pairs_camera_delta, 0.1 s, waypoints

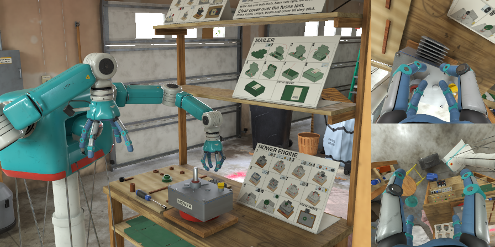R -214 61 1017, 2 98 22, 32 -21 92, 126, tips 0 -73 123, 72 0 123, 0 72 123, -72 0 123. L 122 191 1652, 4 98 21, 94 -11 33, 39, tips 0 26 123, 26 0 123, 0 -26 123, -26 0 123. Base. Camera 751, -2 -98 -21

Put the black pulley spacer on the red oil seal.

R: position x=-1 y=+1 z=+0 rotation rx=-0.3 ry=+0.0 rz=+0.3 index index_x=+0 index_y=+0 index_z=+0 ring ring_x=+0 ring_y=+0 ring_z=+0 | L: position x=-37 y=+1 z=+50 rotation rx=+0.1 ry=+0.5 rz=+0.5 grip=+1 thumb thumb_x=+0 thumb_y=+1 thumb_z=+0 index index_x=+1 index_y=+0 index_z=+0 middle middle_x=+0 middle_y=-1 middle_z=+0 ring ring_x=+0 ring_y=+0 ring_z=+0 | base forward=+0 left=+0 turn_left=-0.1
